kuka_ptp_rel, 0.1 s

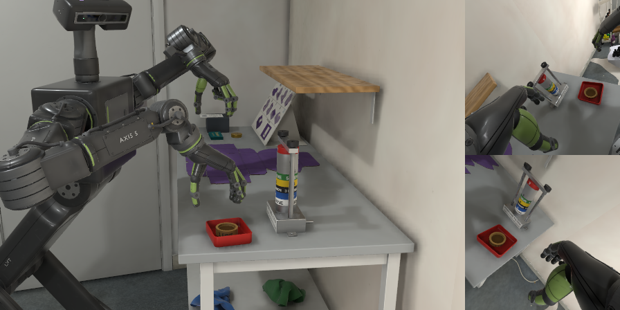R joints 72 76 -58 128 82 -69 21, 410 -248 171, 1 0 -100, 86 52 1, 71, tips 15 4 124, 21 90 126, 4 90 125, -12 90 122, -27 90 109. L joints 123 46 -81 133 94 -88 75, 342 105 300, 1 0 -100, -97 24 -1, 80, tips 15 1 124, 24 -94 125, 6 -94 125, -10 -40 66, -21 -39 59. Torso joints 375. Base. Camera 598 -1274 558, -14 95 -27, 99 15 0

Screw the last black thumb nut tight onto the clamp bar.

END
